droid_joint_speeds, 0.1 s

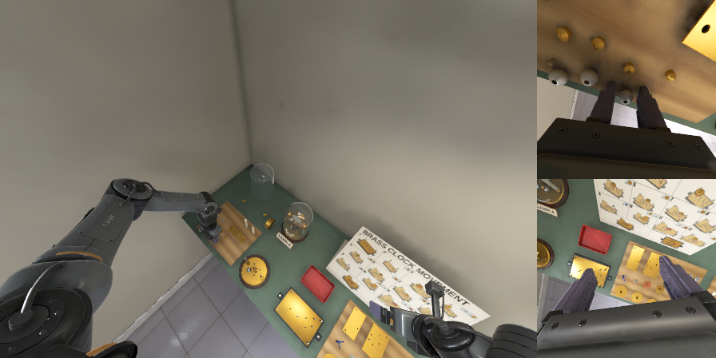R joints 89 62 -101 129 -70 -19 -46, 404 -248 347, 24 9 -97, 35 -94 0, 94. L joints 52 52 -108 69 -48 -1 -67, 316 446 24, -21 -2 -98, 9 -100 0, 34. Torso joints 742. Base. Camera 221 40 966, 49 32 -81, 55 -84 0

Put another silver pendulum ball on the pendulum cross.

[0.00, 0.00, 0.00, 0.00, 0.00, 0.00, 0.00, 0.00, 0.00, 0.01, 0.00, 0.04, 0.02, -0.05, 0.03, 1.00, 0.000, 0.000, 0.000, 0.00]
